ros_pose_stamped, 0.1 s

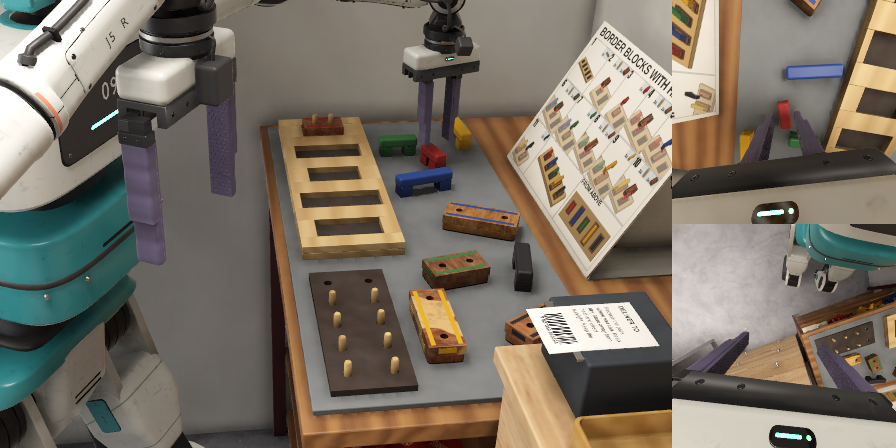R 334 -164 1154, 0 0 -100, 0 100 0, 128. L 361 663 894, 0 0 -100, -68 -73 0, 38. Base. Camera 735 -833 1591, -31 81 -50, 93 36 2
right_pose: {position: {x: 0.3341, y: -0.1642, z: 1.1539}, orientation: {x: 0.000, y: -1.000, z: 0.000, w: 0.000}}
right_gripper: {position: 0.1280}
left_pose: {position: {x: 0.3605, y: 0.6625, z: 0.8936}, orientation: {x: -0.931, y: 0.365, z: -0.001, w: 0.002}}
left_gripper: {position: 0.0379}
base: {forward: 0.0000, left: 0.0000, turn_left: 0.000}

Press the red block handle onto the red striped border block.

left_pose: {position: {x: 0.3601, y: 0.6626, z: 0.8937}, orientation: {x: -0.931, y: 0.364, z: -0.001, w: 0.002}}
